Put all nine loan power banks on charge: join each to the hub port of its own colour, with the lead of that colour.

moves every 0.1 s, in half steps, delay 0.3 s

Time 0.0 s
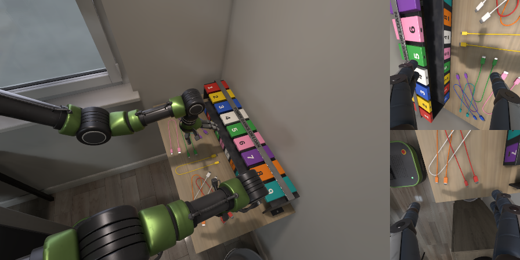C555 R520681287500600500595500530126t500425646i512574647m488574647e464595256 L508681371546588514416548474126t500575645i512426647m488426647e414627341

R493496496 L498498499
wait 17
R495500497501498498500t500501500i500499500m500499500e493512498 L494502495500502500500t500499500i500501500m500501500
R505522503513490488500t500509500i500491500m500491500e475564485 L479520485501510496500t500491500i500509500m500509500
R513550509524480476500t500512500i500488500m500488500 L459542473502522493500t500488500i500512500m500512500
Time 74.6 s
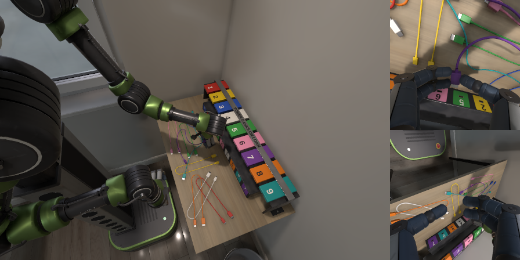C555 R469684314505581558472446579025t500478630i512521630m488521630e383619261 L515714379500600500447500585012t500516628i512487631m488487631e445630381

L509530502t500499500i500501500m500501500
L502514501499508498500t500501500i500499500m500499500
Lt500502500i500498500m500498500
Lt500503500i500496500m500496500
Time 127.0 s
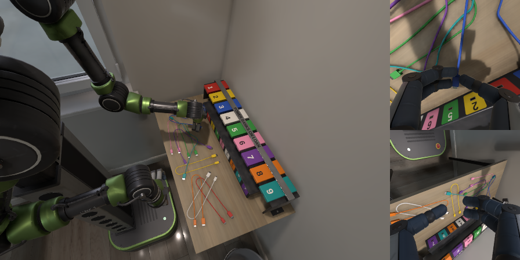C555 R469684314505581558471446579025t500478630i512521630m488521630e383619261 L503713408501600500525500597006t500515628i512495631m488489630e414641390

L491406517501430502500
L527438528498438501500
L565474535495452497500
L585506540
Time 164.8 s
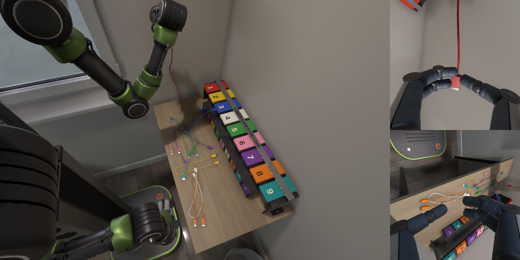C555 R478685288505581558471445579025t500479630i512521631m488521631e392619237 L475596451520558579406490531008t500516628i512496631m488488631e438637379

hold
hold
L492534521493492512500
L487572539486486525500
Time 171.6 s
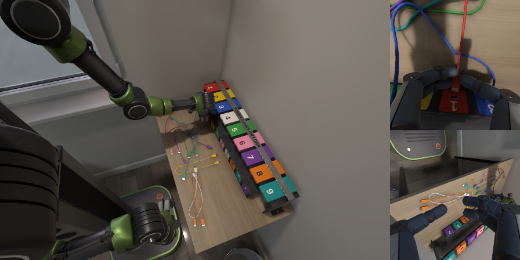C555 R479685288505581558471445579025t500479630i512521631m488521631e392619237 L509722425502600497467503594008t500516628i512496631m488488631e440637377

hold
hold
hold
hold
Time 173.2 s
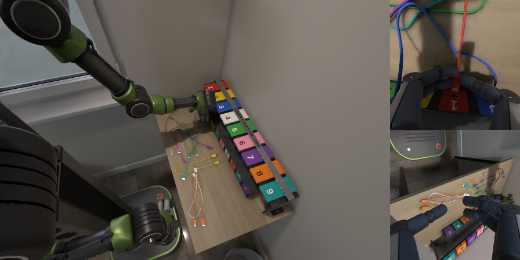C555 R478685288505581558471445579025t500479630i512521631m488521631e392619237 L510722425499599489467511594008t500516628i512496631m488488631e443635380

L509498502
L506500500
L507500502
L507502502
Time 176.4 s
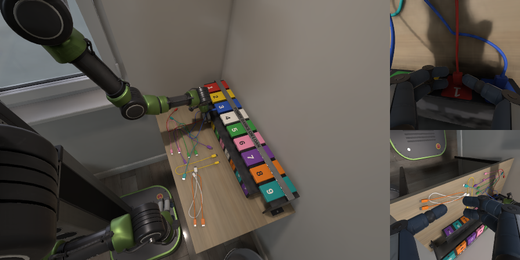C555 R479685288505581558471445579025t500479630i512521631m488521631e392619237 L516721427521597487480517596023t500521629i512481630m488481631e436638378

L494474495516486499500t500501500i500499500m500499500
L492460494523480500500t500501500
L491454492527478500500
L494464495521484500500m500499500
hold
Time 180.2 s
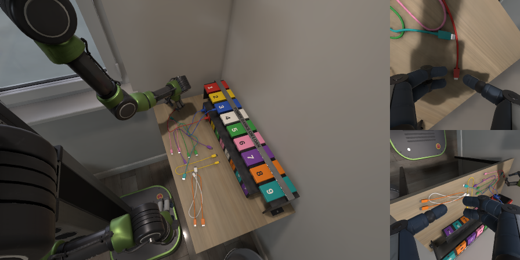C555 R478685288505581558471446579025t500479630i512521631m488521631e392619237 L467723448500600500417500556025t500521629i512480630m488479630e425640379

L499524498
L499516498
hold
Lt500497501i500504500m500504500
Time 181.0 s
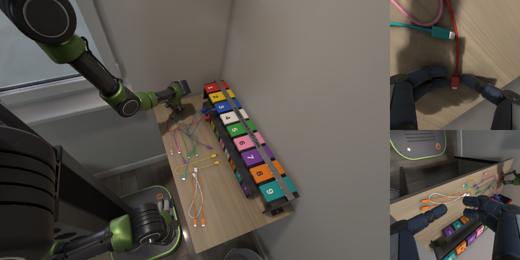C555 R478685288505581558471445579025t500479630i512521631m488521631e392619237 L467728449499600501416499554021t500519628i512482630m488481630e427639382

Lt500497501m500504500
Lt500497501i500505500m500504500
Lt500497501i500504500m500504500
Li500504500m500504500
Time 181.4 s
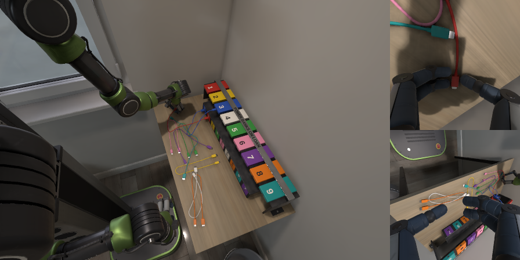C555 R478685288505581558471445579025t500479630i512521631m488521631e392619237 L467728449499600501416499554012t500516628i512487630m488486630e427639382

Lt500502501i500504500m500499500
Li500505500m500499500
Li500505500
Li500505500
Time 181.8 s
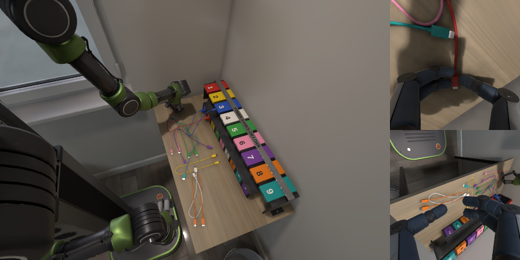C555 R478685288505581558471445579025t500479630i512521631m488521631e392619237 L467728449500600501416499554007t500514628i512491630m488488630e427639382

Li500505500
Li500505500
Li500501500
Lt500499500i500501499m500502499
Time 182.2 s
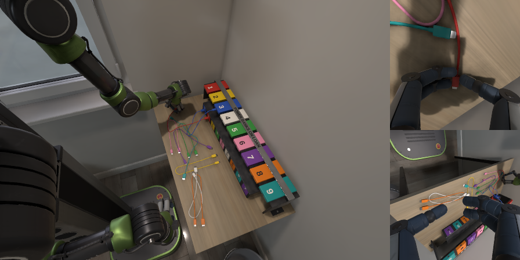C555 R478685288505581558471445579025t500479630i512521631m488521631e392619237 L467728449500600500416499554007t500516628i512495631m488488630e428639382

Lt500497499i500502498m500503499
hold
hold
L497498497
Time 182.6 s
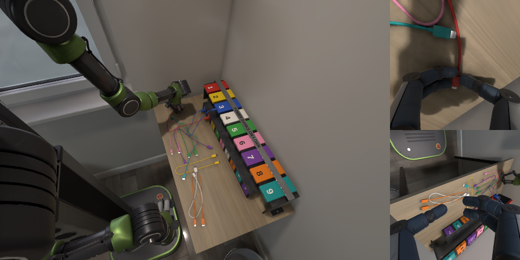C555 R478685288505581558471445579025t500479630i512521631m488521631e392619237 L467729449500600500416499554007t500515628i512496630m488488630e428639382

L497492497
L498486499
L500480500
L500474500
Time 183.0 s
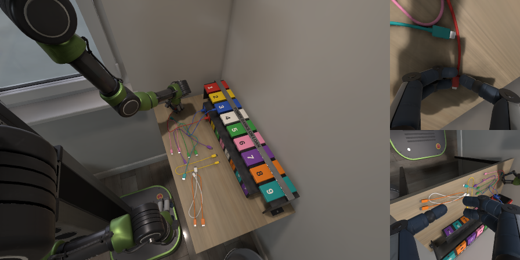C555 R478685288505581558471446579025t500479630i512521631m488521631e392619237 L467728449500600500416500554006t500515628i512496630m488489630e427639381

L499470498
L501460498500494500500
L505450496500492500500
L512434497
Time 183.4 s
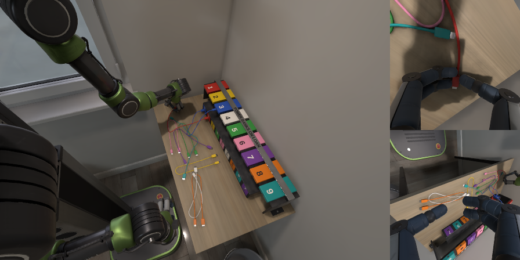C555 R478685289505581558471446579025t500479630i512521631m488521631e392619237 L467724449500600500416500554006t500515628i512495630m488489630e426639380

L516420497
L525406499500508500500
L534396501500518500500
L547392503500528500500
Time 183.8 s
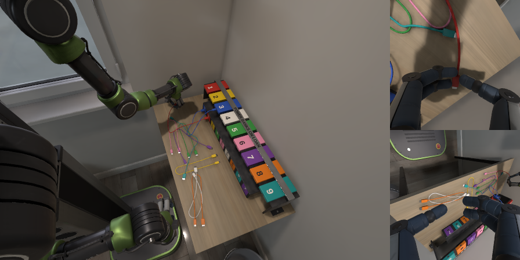C555 R478685289505581558471446579025t500479630i512521631m488521631e392619237 L469714448500600500414500551006t500515628i512495630m488489630e425640379

L558398506500536500500
L575418513500544500500
L587446520498552501500
L596484528498554499500
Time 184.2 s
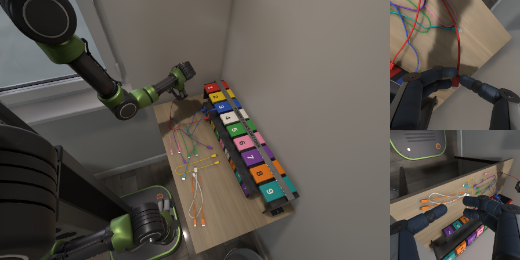C555 R478685288505581558471446579025t500479630i512521631m488521631e392619237 L476695449500600501423500563006t500515628i512495630m488489630e427640379

L594516531496552499500
L584532530495542497500
L572532527495530497500
L556526521497518497500
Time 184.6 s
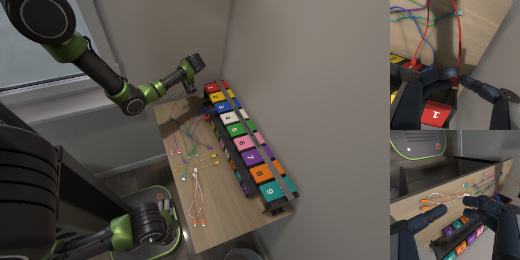C555 R479685288505581558471446579025t500479630i512521631m488521631e392619237 L492690453500600499446501584006t500515628i512495630m488489630e435637384

L544518514498510499500
L525510507499506498500
hold
hold
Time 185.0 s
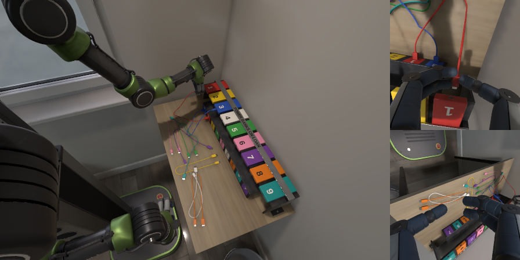C555 R479685289505581558471446579025t500479630i512521631m488521631e392619237 L504696458500600496459503591006t500515628i512495630m488489630e444632390

hold
hold
L504498501500502500500
L509496502502504499500
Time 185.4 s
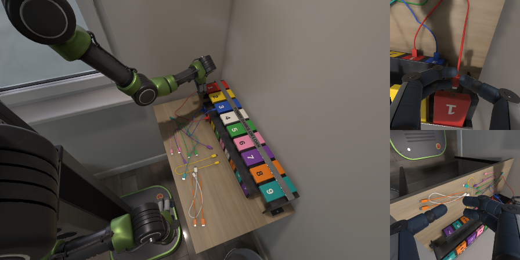C555 R478685288505581558471446579025t500479630i512521631m488521631e392619237 L505696458500600496460504592006t500515628i512495630m488489630e445632391

L511496503
L509496502
L507498502
L507498502
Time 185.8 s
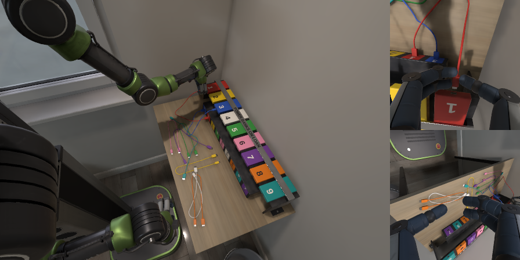C555 R479685289505581558471446579025t500479630i512521631m488521631e392619237 L507696458500600497462503592006t500515628i512495630m488489630e445631391

L507500502
L507500502
L507500502
hold
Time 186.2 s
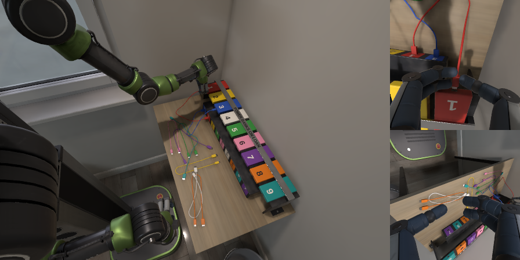C555 R479685289505581558471446579025t500479630i512521631m488521631e392619237 L508696459500600497462503592006t500515628i512495630m488489630e447630392

hold
hold
hold
L502500499
L506498500501500498500
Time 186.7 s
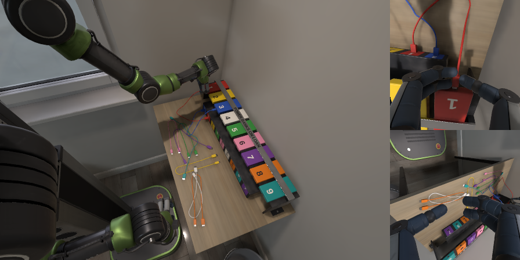C555 R478685288505581558471446579025t500479630i512521631m488521631e392619237 L509696459500600497462503592006t500515628i512495630m488489630e448630393

L509498502505500488500
L509496503509502474500
L509494503513504461500
L511492503517508453500
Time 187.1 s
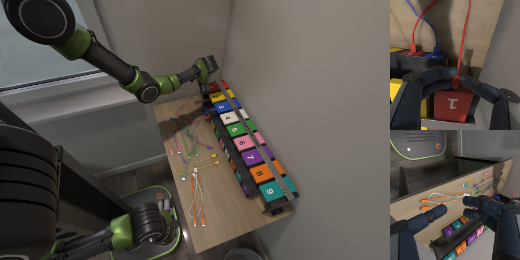C555 R478685289505581558471446579025t500479630i512521631m488521631e392619237 L510696460502600498462503592006t500515628i512495630m488489630e447630392

L513490502514512456500
L515490502511512466500
L518492503506510477500
L518496503
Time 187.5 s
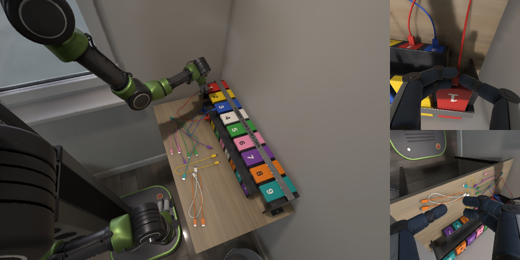C555 R478685288505581558471446579025t500479630i512521631m488521631e392619237 L511696460526596505466504594006t500515628i512496630m488489630e436636385

L516496504503504495500
hold
hold
L509496502
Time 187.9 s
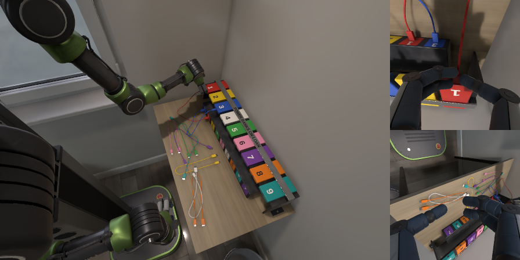C555 R478685288505581558471446579025t500479630i512521631m488521631e392619237 L511695460534594506471505596005t500515628i512496629m488490629e433637383

L502496499t500498500i500502500
L499496498t500499500i500498501m500498500
L497496497t500501501i500492501m500496501
Lt500504501i500486501m500491501
Lt500505501i500485501
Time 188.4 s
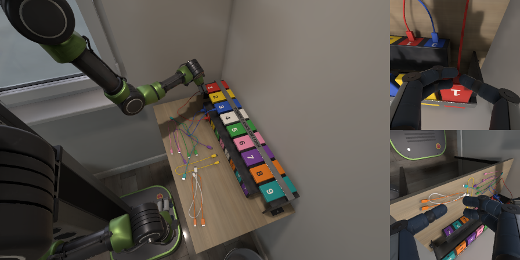C555 R478685288505581558471446579025t500479630i512521631m488521631e392619237 L511695460535593506471504596005t500516628i512496629m488490629e432638383

hold
Li500495500
Li500499500
L498496499501500502500
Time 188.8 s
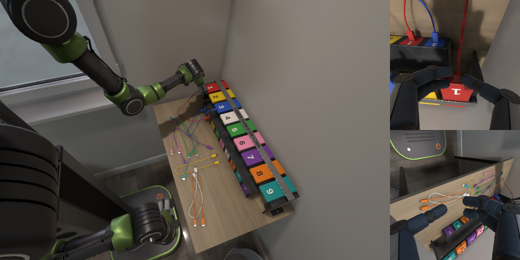C555 R479685289505581558471446579025t500479630i512521631m488521631e392619237 L512695460535593506472504596019t500519630i512483630m488483630e432638382

L498486499498498513500
L498472499495496526500t500501500i500499500m500498500
L498458499491492540500
L499452498491490547500
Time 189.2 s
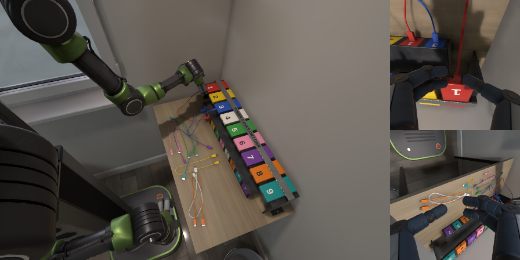C555 R478685289505581558471446579025t500479630i512521631m488521631e392619237 L511695460533594506471504596023t500521630i512481630m488481630e432638383

L499462498494492535500
L499480498495496520500
hold
hold
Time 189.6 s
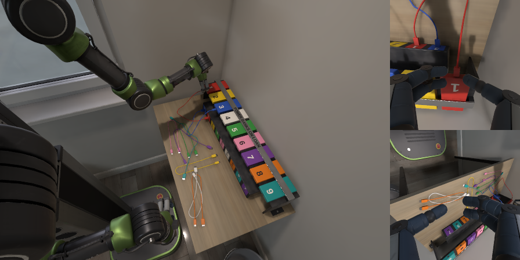C555 R479685289505581558471446579025t500479630i512521631m488521631e392619237 L511688460510599503466501594025t500522630i512480630m488479631e443633389

hold
L480490468497500497500
L464484435492500494500
L446484403487500491500
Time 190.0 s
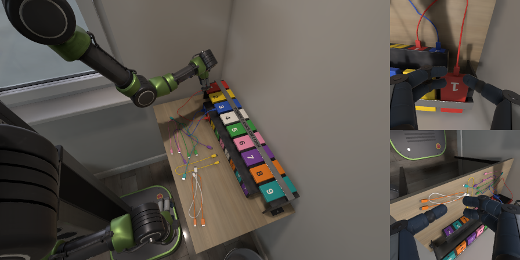C555 R478685288505581558471446579025t500479630i512521631m488521631e392619237 L510687459507600502465501594025t500522630i512480630m488479631e444632390

L438488389484498488500
L434494382484498488500
L431498381484498488500
L433500380482500489500
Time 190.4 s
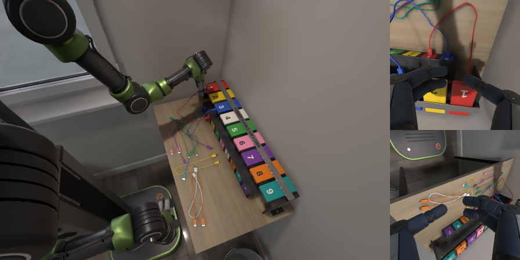C555 R479685289505581558471446579025t500479630i512521631m488521631e392619237 L503685446511599496465508593025t500522630i512480630m488479631e433638381

L433502380482500489500
L434502382482498489500
L434502382482498489500
L434502382482498489500
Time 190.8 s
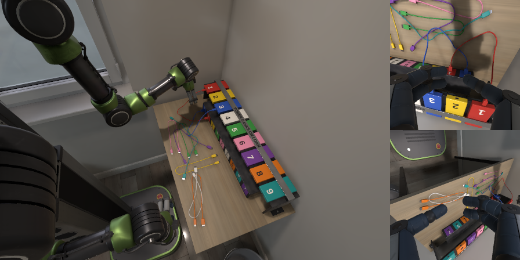C555 R478685288505581558471445579025t500479630i512521631m488521631e392619237 L491685424519597486466520592025t500522630i512480630m488479631e416642368

L433502380482500489500
L432502382482498489500
L434502382483498486500
L434502382483498486500
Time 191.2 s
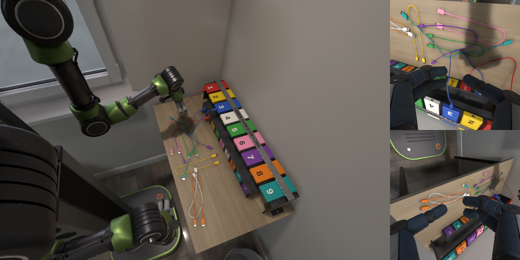C555 R478685288505581558471445579025t500479630i512521631m488521631e392619237 L480685403526594477466531589025t500522630i512480630m488479631e398641357

L432502382481500487500
L429502385482500489500
L427502392482500489500
L421502409484498488500
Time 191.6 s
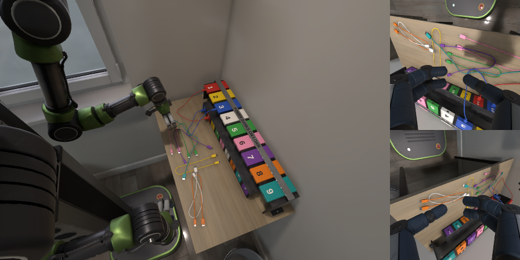C555 R478685288505581558471445579025t500479630i512521631m488521631e392619237 L468685382534589468468542585025t500522630i512480630m488479631e377634349

L421500430486498489500
L444500458
L472500481495500497500
hold
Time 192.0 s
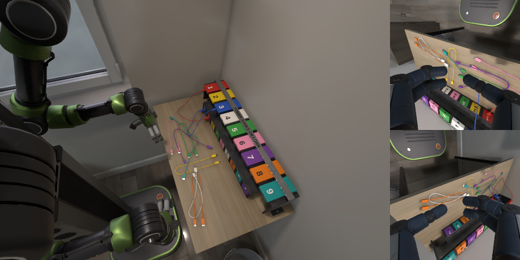C555 R478685288505581558471445579025t500479630i512521631m488521631e392619237 L455686365540583461471552580025t500522630i512480630m488479631e356622348

hold
hold
hold
hold
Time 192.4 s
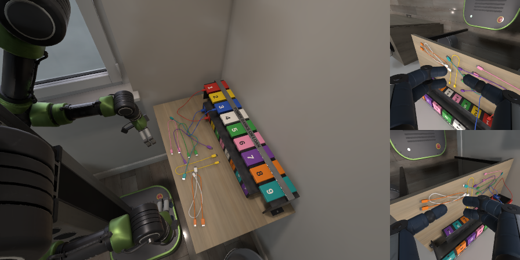C555 R478685288505581558471445579025t500479630i512521631m488521631e392619237 L451686362541582459472554579025t500522630i512480630m488479631e352619347

L502502499
L502502501
hold
hold
